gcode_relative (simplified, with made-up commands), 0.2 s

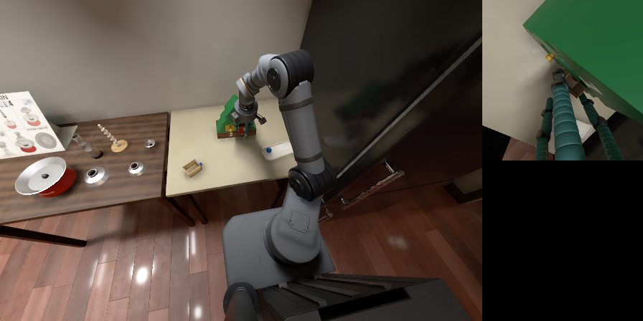R 608 28 885, 19 -1 -98, 98 -4 19, 70. Camera 9 156 1541, 54 -10 -84, -18 -98 0

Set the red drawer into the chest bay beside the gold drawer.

G91 G1 X0.0 Y0.0 Z0.0 A0.0 B0.0 C0.0 S78.5
